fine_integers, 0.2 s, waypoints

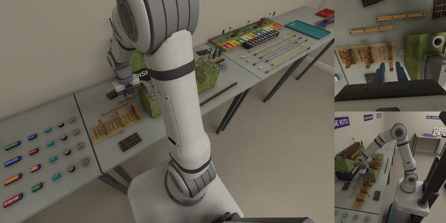R 497 60 140, 0 0 -100, 10 -99 0, 28. Base. Head -27 53. Camera -10 117 676, 53 -27 -80, -45 -89 0
49720,6012,14007,-31361,-1631,-5,2845,0,0,0,-4706,9307

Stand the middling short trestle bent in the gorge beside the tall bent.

49677,5929,12342,-31398,-1633,26,2845,2,0,0,-4706,9307
